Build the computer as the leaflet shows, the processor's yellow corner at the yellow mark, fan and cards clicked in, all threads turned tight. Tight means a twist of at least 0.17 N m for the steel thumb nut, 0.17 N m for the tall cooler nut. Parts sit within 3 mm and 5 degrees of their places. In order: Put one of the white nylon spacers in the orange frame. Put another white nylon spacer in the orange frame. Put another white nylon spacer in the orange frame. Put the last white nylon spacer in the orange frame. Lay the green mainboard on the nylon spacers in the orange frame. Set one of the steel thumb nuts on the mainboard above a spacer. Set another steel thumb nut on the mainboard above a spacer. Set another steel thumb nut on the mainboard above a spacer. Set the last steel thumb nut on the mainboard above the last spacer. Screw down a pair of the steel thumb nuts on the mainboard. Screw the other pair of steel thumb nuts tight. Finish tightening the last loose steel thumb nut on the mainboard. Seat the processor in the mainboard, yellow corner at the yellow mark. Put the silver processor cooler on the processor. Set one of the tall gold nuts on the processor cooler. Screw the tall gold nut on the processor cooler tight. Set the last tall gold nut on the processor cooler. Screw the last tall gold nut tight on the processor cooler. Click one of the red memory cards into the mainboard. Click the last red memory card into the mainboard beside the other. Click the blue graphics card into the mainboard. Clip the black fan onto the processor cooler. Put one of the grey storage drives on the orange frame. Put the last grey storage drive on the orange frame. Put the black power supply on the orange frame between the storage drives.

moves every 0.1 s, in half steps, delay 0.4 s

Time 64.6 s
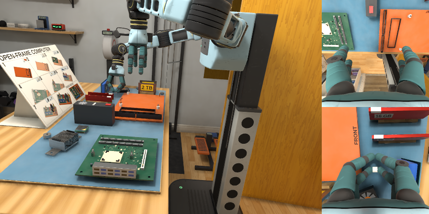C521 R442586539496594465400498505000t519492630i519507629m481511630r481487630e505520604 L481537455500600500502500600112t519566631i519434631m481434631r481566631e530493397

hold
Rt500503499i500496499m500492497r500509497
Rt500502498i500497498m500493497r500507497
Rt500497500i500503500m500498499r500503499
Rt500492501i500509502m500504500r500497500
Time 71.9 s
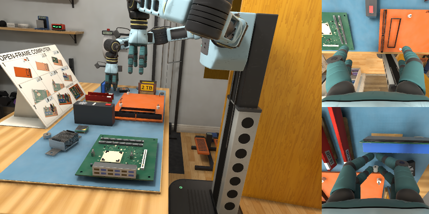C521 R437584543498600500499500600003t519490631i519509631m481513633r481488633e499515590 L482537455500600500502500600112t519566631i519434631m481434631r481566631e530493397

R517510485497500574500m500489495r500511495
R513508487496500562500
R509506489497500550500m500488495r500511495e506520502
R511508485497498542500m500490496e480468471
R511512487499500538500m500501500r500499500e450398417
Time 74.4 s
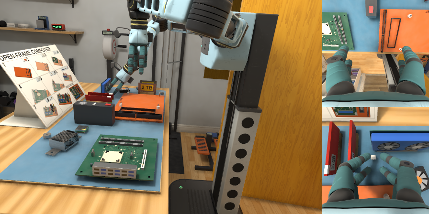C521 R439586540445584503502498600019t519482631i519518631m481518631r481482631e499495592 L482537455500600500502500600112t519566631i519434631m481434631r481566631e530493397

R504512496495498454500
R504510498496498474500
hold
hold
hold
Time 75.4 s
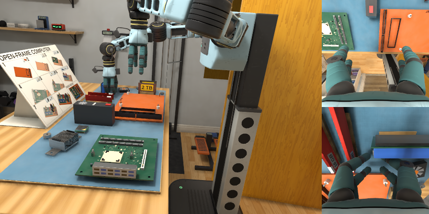C521 R438587538507600499502501600019t519482631i519518631m481518631r481482631e496508577 L482537455500600500502500600112t519566631i519434631m481434631r481566631e530493397

R502522502
R502514502500500502500
hold
hold
hold
Rt500499500
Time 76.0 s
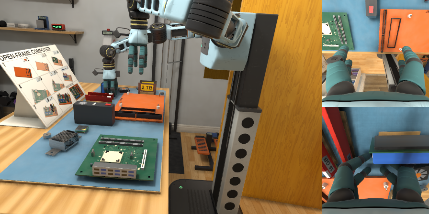C521 R438591538507600500503500600019t519482631i519518631m481518631r481482631e497511575 L482537455500600500502500600112t519566631i519434631m481434631r481566631e530493397

Rt500498501i500500501
Rt500504500i500496500m500495500r500504500
hold
Ri500495500r500504500
Rt500504500i500496500m500495500r500504500
Rt500504500i500496500m500496500r500504500
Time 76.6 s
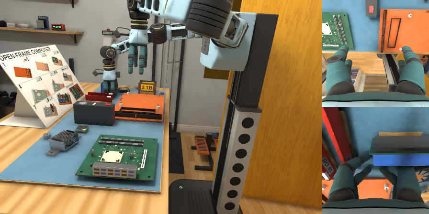C521 R438592538506600500502500600019t519483631i519518631m481518631r481482631e497511575 L482537455500600500502500600112t519566631i519434631m481434631r481566631e530493397

Ri500496500r500504500
Rt500501499i500496499m500497499r500502499
Rt500503499i500493498m500495498r500504498
hold
Rt500504499i500492498m500496499r500504499
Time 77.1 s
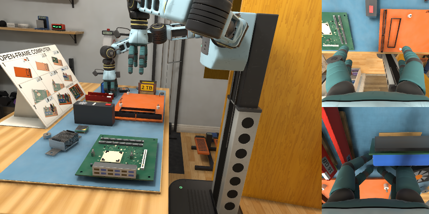C521 R438592538506600500502500600011t519488631i519514631m481511631r481488631e497511575 L482537455500600500502500600112t519566631i519434631m481434631r481566631e530493397

Rm500497499
hold
hold
R512502503500500494500
R522500504499500488500
R530500506499498484500
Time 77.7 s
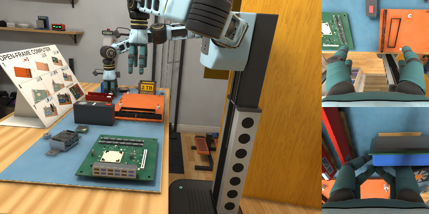C521 R438592538506600500503499600009t519488631i519513631m481506630r481492629e497511575 L482537455500600500502500600112t519566631i519434631m481434631r481566631e530493397

R534500506499498482500
R534500506499498482500
R532500506499500482500
R524500506
R516502505499500492500
hold
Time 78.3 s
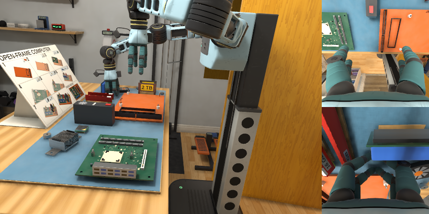C521 R441591539513599500502500600009t519488631i519513631m481506629r481492630e497511575 L482537455500600500502500600112t519566631i519434631m481434631r481566631e530493397

hold
hold
R506502504t500502499i500497499m500499499r500501499
Rt500499500i500499500m500499500r500499500
Rt500498500i500502500m500502500r500498500
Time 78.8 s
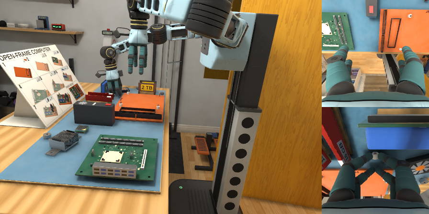C521 R445591539520598500502500600009t519488631i519513631m481506629r481492630e497512576 L482537455500600500502500600112t519566631i519434631m481434631r481566631e530493397

Rt500496500i500505500m500505500r500496500
Rt500495500i500507500m500509501r500493501
Rt500494500i500507500m500509501r500493501
Rt500494501i500507501r500494501
Rt500495501m500504501
Ri500505501
Ri500503501
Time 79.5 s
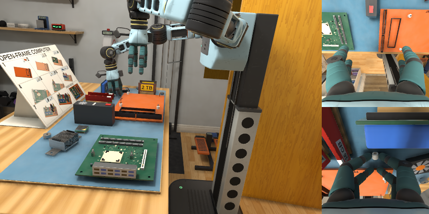C521 R445591539520598500502500600015t519484630i519516630m481512630r481487630e497512576 L482537455500600500502500600112t519566631i519434631m481434631r481566631e530493397

Rt500502500i500496499m500496499r500504499
Rt500504499i500494498m500494498r500506498
hold
Rt500500501i500501501m500504501r500496501
R496500504501500508500
R484500505502502524500
R472502506501502538500t500497501
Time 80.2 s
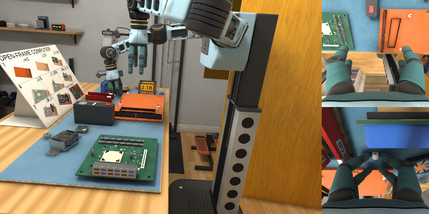C521 R445591539520598500502500600019t519482630i519517630m481515630r481486630e497512576 L482537455500600500502500600112t519566631i519434631m481434631r481566631e530493397

R466502504501502548500m500501500
R468502502501502544500
R476504502500502532500t499500500
R486504501499500518500t500501500
R492504503499500508500
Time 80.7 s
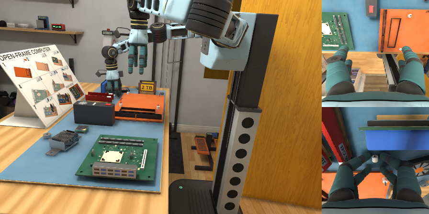C521 R443591539510599500502499600019t519482631i519517631m481518631r481482631e497509580 L482537455500600500502500600112t519566631i519434631m481434631r481566631e530493397

Rr500499501
hold
Rm500501501
hold
R500504504500500504500r500498501
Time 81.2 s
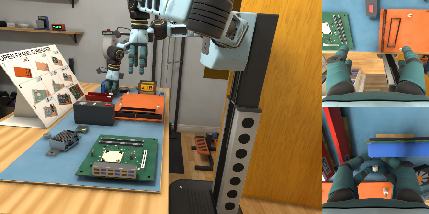C521 R437591540489599501503500600020t518482631i519518631m481517631r481483630e497506584 L482537455500600500502500600112t519566631i519434631m481434631r481566631e530493397

R504500504501498514500m500502501
R508494503502496526500
R510492503501498538500r500498501
R514492503501498546500m500502501
R516492503502498554500r500498501e509480537
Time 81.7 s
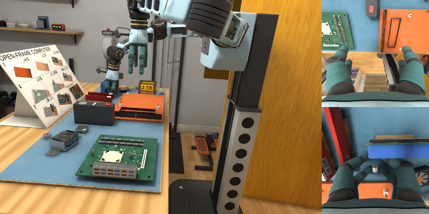C521 R437591540488599500503500600020t519482631i519518631m481517631r481483631e497506585 L482537455500600500502500600112t519566631i519434631m481434631r481566631e530493397

R518494501502498558500m500500501e511504541
R516496501500500560500m500499500e509524537
R516498499498500562500
R514500499498500560500
R514500497500500558500r500500501
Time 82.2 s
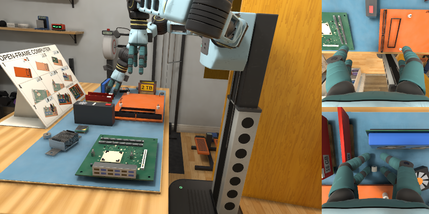C521 R438590540459591502502499600020t519482631i519518631m481519632r481481631e498499591 L482537455500600500502500600112t519566631i519434631m481434631r481566631e530493397

R514502495500500552500m500500499e492514472
R512504495501500544500r500501500e479472423
R506504500502500530500e480456419
R502506504
Rr500498500
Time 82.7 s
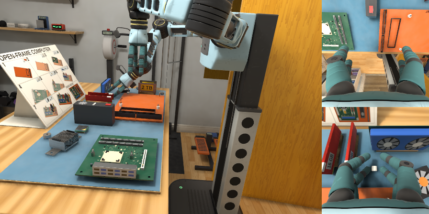C521 R440589540425567501502500600020t519482631i519518631m481518632r481481632e500505597 L482537455500600500502500600112t519566631i519434631m481434631r481566631e530493397

hold
Rm500500501
Rr500498500
hold
hold
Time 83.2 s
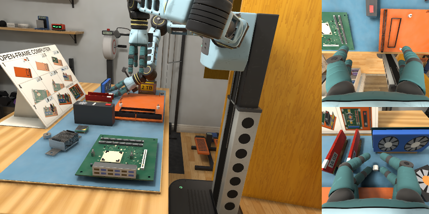C521 R441589539415553501501500600020t519482631i519518631m481518631r481483631e497500587 L482537455500600500502500600112t519566631i519434631m481434631r481566631e530493397

R496504502m500502501
R492504503
R492504503500500500500r500499501
R492506505
Rm500503501
hold
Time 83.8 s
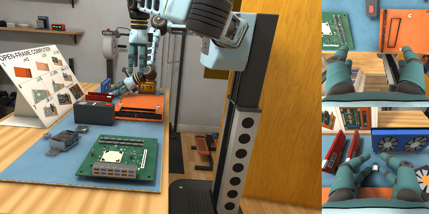C521 R441589539415553501502500600020t519482631i519518631m481517631r481482631e497500586 L482537455500600500502500600112t519566631i519434631m481434631r481566631e530493397

hold
hold
R496504504
hold
Rm500504501
Rr500498501
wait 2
Rt500506500i500495501m500497501r500504501
Ri500495500m500496500r500505500
Rt500506500i500495500m500495500r500505500
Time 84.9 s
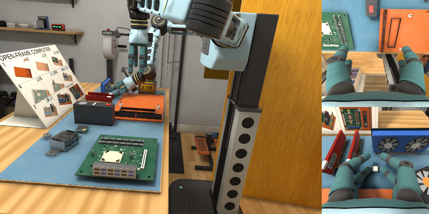C521 R440589539415553501501500600020t519482631i519518631m481518631r481482631e497500586 L482537455500600500502500600112t519566631i519434631m481434631r481566631e530493397

Rt500504500i500495500m500494500r500507500
R498504504i500496500
Rt500502499i500498499m500497499r500504499
Rt500504498i500495498m500494498r500507497
Rt500501500i500499500m500496499r500505499
Rm500495500r500506499
